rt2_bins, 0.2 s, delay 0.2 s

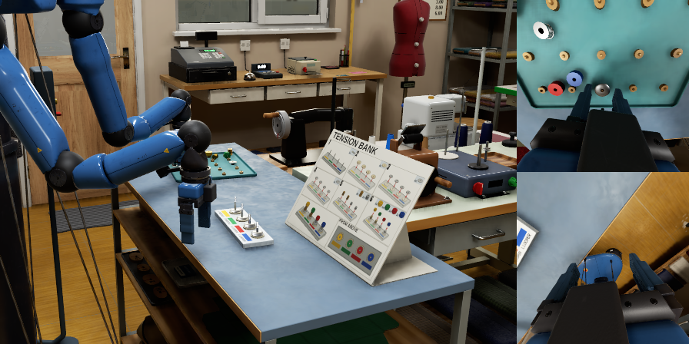R 555 -139 102, 0 0 -100, 0 -100 0, 94. L 198 626 34, 0 0 -100, 36 -93 0, 40. Base. Camera 1058 -1392 652, -26 92 -29, 96 27 1

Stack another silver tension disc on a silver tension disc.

0 128 128 128 128 128 128 0 128 128 126 128 126 128 193 128 128 128
